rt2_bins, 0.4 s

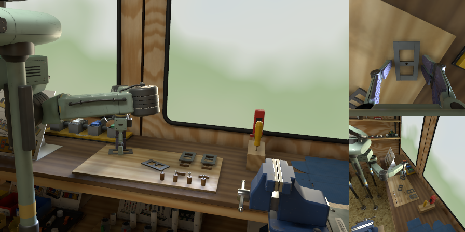R 654 -14 26, 1 0 -100, 77 64 1, 73. Base. Camera -422 -911 529, 84 49 -24, 52 -86 4

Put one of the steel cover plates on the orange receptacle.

0 128 128 128 128 128 128 152 128 128 128
